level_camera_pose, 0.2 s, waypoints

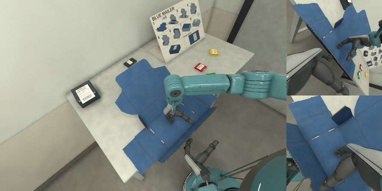R 117 619 272, 60 72 -36, -62 70 37, 96, tips 16 -12 123, 21 106 124, 4 106 125. L 179 583 165, 53 6 85, 62 -71 -34, 96, tips 15 12 123, 18 -109 123, 4 -106 125. Base. Camera 675, -8 82 57, 100 10 0
R529655318560572464438570537096t500500500i500500500m500500500 L545646291553506585562429466096t500500500i500500500m500500500 B500500500

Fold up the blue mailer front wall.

R530657318562569463440572536096t499500500i500503499m499523493 L538643301548520585569431477096i505506502
